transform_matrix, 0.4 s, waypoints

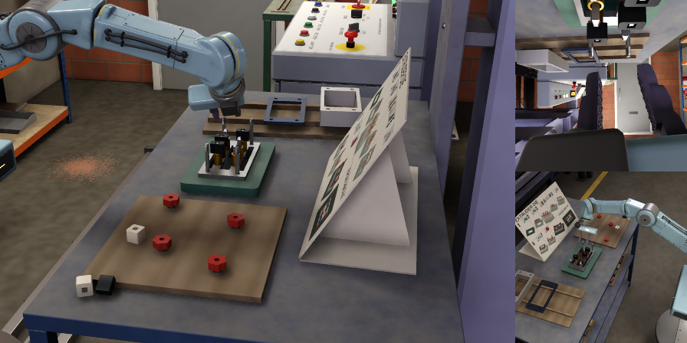R 754 91 145, 0 67 -74, -98 -15 -14, 32. Base. Camera 1021 -1163 615, -16 89 -43, 98 17 0
matrix: 0.204 -0.979 -0.002 0.754 -0.727 -0.153 0.670 0.091 -0.656 -0.135 -0.743 0.145; gripper: 0.032
base: 0.000 0.000 0.000

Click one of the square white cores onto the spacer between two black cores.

matrix: 0.540 -0.842 -0.007 0.721 -0.743 -0.481 0.465 -0.007 -0.395 -0.246 -0.885 0.115
